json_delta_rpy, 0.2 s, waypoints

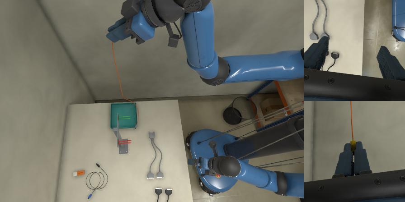R 744 -363 765, 68 -32 -66, 36 93 -8, 9. L 458 1 214, 16 -17 -97, -91 36 -22, 94. Camera 760 -9 1117, -16 -38 -91, -96 26 6

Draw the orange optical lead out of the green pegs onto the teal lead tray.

{"right": {"position": {"x": 12.9, "y": -12.3, "z": 2.0}, "rotation": {"roll": 0.3, "pitch": 2.8, "yaw": -0.5}, "grip": 0.00}, "left": {"position": {"x": 0.2, "y": -0.1, "z": 1.6}, "rotation": {"roll": -0.3, "pitch": -0.2, "yaw": 0.0}}}
